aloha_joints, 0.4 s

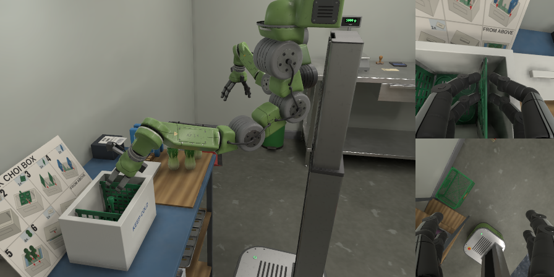R joints 46 -32 88 58 131 133 -134, 361 -485 187, 10 -11 -99, -77 -64 -1, 126, tips 18 -74 147, 18 74 147, -18 74 147, -18 -74 147. L joints 39 -21 72 55 53 -94 89, 542 437 169, 61 -4 -79, 11 -98 14, 12, tips 18 14 146, 18 -14 147, -18 -14 146, -18 14 146. Torso joints 815. Base. Camera -26 1199 759, 28 -86 -44, -95 -31 -1
[0.683, -0.365, 1.259, 0.962, 0.932, -1.633, 1.553, 0.09, 0.018, 0.014, 0.146, 0.018, -0.014, 0.147, -0.018, -0.014, 0.146, -0.018, 0.014, 0.146, 0.801, -0.563, 1.543, 1.007, 2.287, 2.321, -2.346, 1.00, 0.018, -0.074, 0.147, 0.018, 0.074, 0.147, -0.018, 0.074, 0.147, -0.018, -0.074, 0.147, 0.815, 0.000, 0.000, 0.000]

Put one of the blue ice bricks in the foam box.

[0.652, -0.382, 1.344, 0.984, 0.948, -1.723, 1.657, 0.10, 0.018, 0.014, 0.146, 0.018, -0.014, 0.147, -0.018, -0.014, 0.146, -0.018, 0.014, 0.146, 0.801, -0.563, 1.548, 1.004, 2.284, 2.327, -2.350, 1.00, 0.018, -0.074, 0.147, 0.018, 0.074, 0.147, -0.018, 0.074, 0.147, -0.018, -0.074, 0.147, 0.814, 0.000, 0.000, 0.000]
